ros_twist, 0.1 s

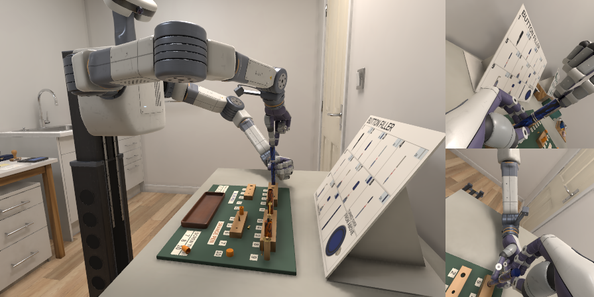R 542 30 979, 1 -1 -100, 16 99 0, 7, tips 13 34 124, 24 57 126, 6 55 124, -10 41 57, -21 40 52. L 545 36 887, -39 -92 0, -92 39 0, 9, tips 15 -36 125, 23 -59 126, 7 -60 125, -10 -43 56, -22 -41 51. Base. Camera 570 -826 1121, -22 96 -18, 97 22 -3

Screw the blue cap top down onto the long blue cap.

right_twist: {linear: {x: 0.006, y: 0.008, z: -0.003}, angular: {x: 0.06, y: -0.02, z: -1.35}}
right_gripper: {position: 0.000}
right_thumb: {thumb_x: 0.000, thumb_y: 0.000, thumb_z: 0.000}
right_index: {index_x: 0.000, index_y: 0.000, index_z: 0.000}
right_middle: {middle_x: 0.000, middle_y: 0.000, middle_z: 0.000}
right_ring: {ring_x: 0.000, ring_y: 0.000, ring_z: 0.000}
right_little: {little_x: 0.000, little_y: 0.000, little_z: 0.000}
left_twist: {linear: {x: 0.000, y: 0.000, z: 0.000}, angular: {x: 0.00, y: 0.00, z: 0.00}}
left_gripper: {position: 0.000}
left_thumb: {thumb_x: 0.000, thumb_y: 0.000, thumb_z: 0.000}
left_index: {index_x: 0.000, index_y: 0.000, index_z: 0.000}
left_middle: {middle_x: 0.000, middle_y: 0.000, middle_z: 0.000}
left_ring: {ring_x: 0.000, ring_y: 0.000, ring_z: 0.000}
left_little: {little_x: 0.000, little_y: 0.000, little_z: 0.000}
cmd_vel: {linear: {x: 0.000, y: 0.000}, angular: {z: 0.00}}
